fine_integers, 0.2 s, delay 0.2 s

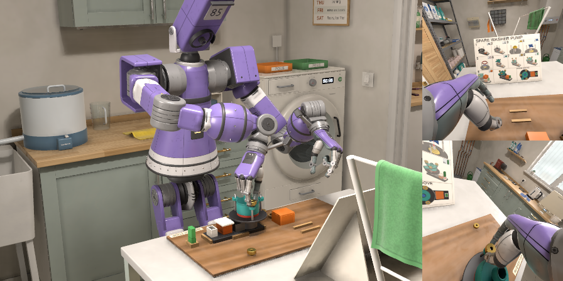R 480 -67 125, 0 1 -100, 43 -90 -1, 10, tips 16 30 124, 15 65 126, 6 44 63, -10 42 56. L 484 193 164, 11 -46 -88, -97 -25 0, 23, tips 15 -20 125, 15 -73 126, 7 -43 74, -10 -40 66. Base. Camera 1665 -889 665, -84 49 -24, 51 86 -3
48026,-6665,12499,-30525,-6941,-86,953,1593,3023,12408,1533,6508,12564,617,4443,6303,-1001,4215,5595,48385,19295,16406,22049,-17059,5476,2282,1456,-2014,12466,1503,-7292,12552,652,-4300,7412,-984,-4024,6592,0,0,0

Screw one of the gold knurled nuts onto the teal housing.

48052,-6700,12581,-31071,4807,-30,0,1693,3923,12108,1636,5346,12235,615,4449,6302,-1002,4315,5595,48355,19298,16335,22035,-17053,5473,2289,1470,-1993,12463,1498,-7274,12548,650,-4310,7433,-984,-4048,6540,6,3,0
